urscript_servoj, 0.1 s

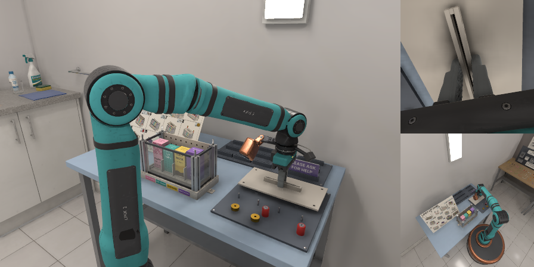R joints 42 -4 114 0 69 -121, 465 -357 861, 0 0 -100, -98 19 0, 14. Base. Camera -402 -427 1377, 85 37 -37, 40 -92 -1
servoj([0.7244, -0.0619, 1.9915, 0.0029, 1.2113, -2.1049])
rq_move(223)
set_base([0.000, 0.000, 0.0000])

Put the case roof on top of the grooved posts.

servoj([0.7239, -0.0653, 1.9786, 0.0029, 1.2282, -2.1043])
rq_move(255)
set_base([0.000, 0.000, -0.0002])
